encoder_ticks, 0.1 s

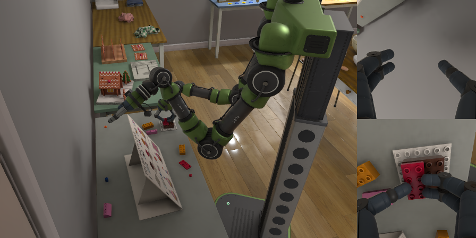R joints 2 9 85 21 -59 147, 587 -204 779, 0 0 -100, -90 -43 -1, 14, tips 0 -16 129, 12 15 130, -12 16 131. L joints 0 20 129 -40 -97 -102, 617 291 1159, 71 0 -71, 6 100 6, 70, tips 0 44 145, 12 -43 146, -12 -43 146. Torso joints 639. Base. Camera 115 1151 1843, 23 -78 -59, -96 -28 0
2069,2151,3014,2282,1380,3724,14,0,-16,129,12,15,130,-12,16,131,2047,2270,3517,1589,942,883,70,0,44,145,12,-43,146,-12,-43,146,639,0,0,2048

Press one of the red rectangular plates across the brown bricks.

2069,2152,3007,2283,1388,3723,0,0,4,115,12,0,122,-12,-1,121,2047,2270,3516,1589,942,883,71,0,45,145,12,-43,146,-12,-43,146,639,0,0,2048
